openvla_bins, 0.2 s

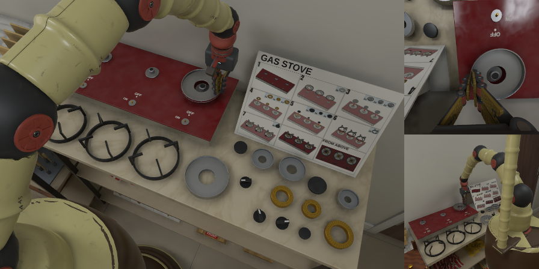R 61 -161 1039, 2 50 87, -92 -32 20, 4. Base. Camera 1790, -1 -50 -87

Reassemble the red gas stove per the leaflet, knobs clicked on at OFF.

130 131 133 128 128 128 0 128 128 128
